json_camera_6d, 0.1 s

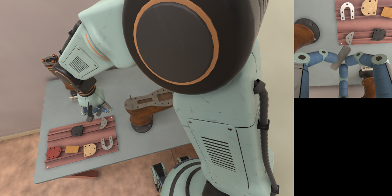R -200 48 598, -1 50 86, -94 -29 16, 13, tips 0 -20 133, 9 7 131, -10 7 131. Base. Head -14 60. Camera 747, 0 -50 -86
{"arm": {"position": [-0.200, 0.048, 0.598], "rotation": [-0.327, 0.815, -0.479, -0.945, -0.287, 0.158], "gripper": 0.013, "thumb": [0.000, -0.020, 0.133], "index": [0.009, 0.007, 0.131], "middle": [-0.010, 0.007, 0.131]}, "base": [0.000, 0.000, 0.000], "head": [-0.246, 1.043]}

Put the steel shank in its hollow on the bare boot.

{"arm": {"position": [-0.167, 0.027, 0.572], "rotation": [-0.432, 0.779, -0.454, -0.902, -0.373, 0.218], "gripper": 0.000, "thumb": [0.000, -0.016, 0.131], "index": [0.009, 0.004, 0.130], "middle": [-0.009, 0.005, 0.129]}, "base": [0.000, 0.000, 0.000], "head": [-0.246, 1.043]}
